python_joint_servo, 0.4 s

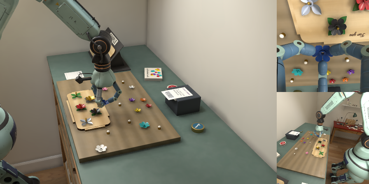R joints 18 19 111 5 43 -77, 419 -133 95, 1 1 -100, 56 83 1, 28, tips 0 -23 132, 19 11 133, -19 10 133. Torso joints 271. Base. Camera 172 -1209 761, 30 82 -49, 94 -33 1
arm.servo_j([0.307, 0.328, 1.931, 0.080, 0.745, -1.340])
arm.gripper.move(0.028)
arm.move_thumb(0.000, -0.023, 0.132)
arm.move_index(0.019, 0.011, 0.133)
arm.move_middle(-0.019, 0.010, 0.133)
torso.move(0.271)
base.move(0.000, 0.000, 0.000)

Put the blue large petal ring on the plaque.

arm.servo_j([0.403, 0.223, 2.147, 0.104, 0.646, -1.517])
arm.gripper.move(0.014)
arm.move_thumb(0.000, -0.020, 0.131)
arm.move_index(0.014, 0.008, 0.130)
arm.move_middle(-0.015, 0.008, 0.130)
